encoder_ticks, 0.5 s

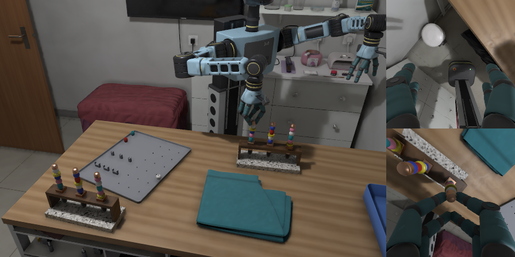R joints 104 69 -92 100 -83 100 -51, 464 -355 1042, 0 0 -100, -14 -99 0, 10, tips 19 -12 130, 19 14 130, -19 5 128, -19 -5 128. L joints 114 27 -95 62 -74 104 -54, 562 184 1140, 0 0 -100, 0 -100 0, 112, tips 19 66 131, 19 -66 131, -19 -66 131, -19 66 131. Torso joints 690. Base. Camera 1245 -1132 1657, -72 47 -52, 55 84 0
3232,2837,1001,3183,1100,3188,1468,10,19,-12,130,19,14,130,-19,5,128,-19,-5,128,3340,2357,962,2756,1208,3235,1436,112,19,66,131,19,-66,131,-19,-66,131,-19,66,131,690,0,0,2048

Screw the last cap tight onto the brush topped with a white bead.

3237,2789,987,3146,1108,3177,2327,0,19,10,119,19,-21,108,-19,-20,110,-19,20,110,3339,2358,962,2758,1208,3235,1437,112,19,66,131,19,-66,131,-19,-66,131,-19,66,131,691,0,0,2048
